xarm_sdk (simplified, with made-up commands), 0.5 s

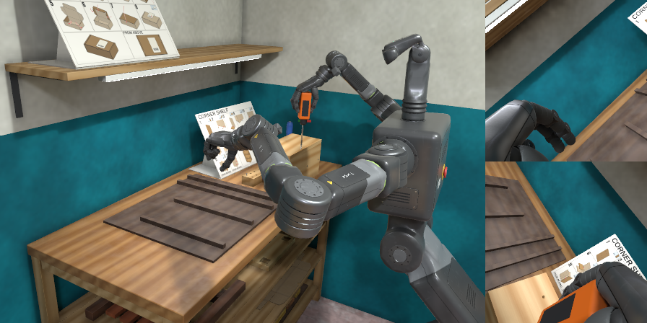R 458 -301 333, 3 -1 -100, 86 51 3, 36, tips 14 21 124, 21 72 126, 4 73 125, -13 69 121, -28 68 109. L 495 271 272, 41 -11 -91, -88 23 -42, 38, tips 15 -20 124, 24 -73 125, 6 -73 125, -10 -40 66, -21 -39 60. Base. Camera -141 1244 689, 46 -82 -34, -86 -50 3
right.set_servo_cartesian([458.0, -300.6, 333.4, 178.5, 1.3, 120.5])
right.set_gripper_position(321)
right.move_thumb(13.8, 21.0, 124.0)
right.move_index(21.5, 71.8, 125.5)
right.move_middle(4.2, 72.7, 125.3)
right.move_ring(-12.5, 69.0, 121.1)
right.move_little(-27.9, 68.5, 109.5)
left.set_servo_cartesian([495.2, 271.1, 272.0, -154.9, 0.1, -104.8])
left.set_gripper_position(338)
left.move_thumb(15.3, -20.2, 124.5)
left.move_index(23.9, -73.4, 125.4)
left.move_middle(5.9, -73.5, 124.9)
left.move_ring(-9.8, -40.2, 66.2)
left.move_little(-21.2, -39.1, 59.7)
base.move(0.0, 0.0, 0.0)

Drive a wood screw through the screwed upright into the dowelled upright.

right.set_servo_cartesian([459.0, -302.0, 325.6, 179.2, 1.2, 120.3])
right.set_gripper_position(188)
right.move_thumb(16.1, 47.0, 117.0)
right.move_index(20.6, 55.2, 121.3)
right.move_middle(3.9, 62.4, 122.3)
right.move_ring(-12.3, 66.2, 120.5)
right.move_little(-27.8, 68.4, 109.4)
left.set_servo_cartesian([495.6, 270.6, 272.2, -154.9, 0.1, -104.8])
left.set_gripper_position(340)
left.move_thumb(15.4, -20.2, 124.5)
left.move_index(23.9, -73.6, 125.4)
left.move_ring(-9.9, -40.2, 66.8)
left.move_little(-20.5, -38.6, 59.8)
